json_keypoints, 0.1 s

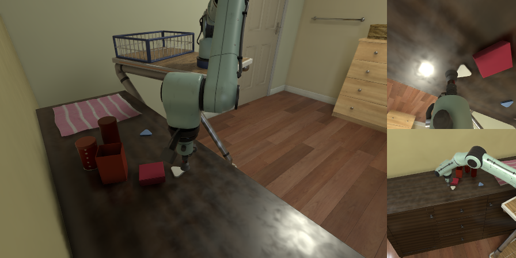R 529 -677 42, 0 0 -100, -86 -50 0, 40. Camera 764 -991 385, -48 72 -50, 83 56 0
{"arm": {"points": [528.9, -677.6, 162.5, 554.8, -662.2, 42.5, 503.0, -692.5, 42.4]}}

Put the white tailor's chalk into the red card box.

{"arm": {"points": [502.3, -669.1, 147.8, 528.2, -653.8, 27.8, 476.4, -684.1, 27.8]}}
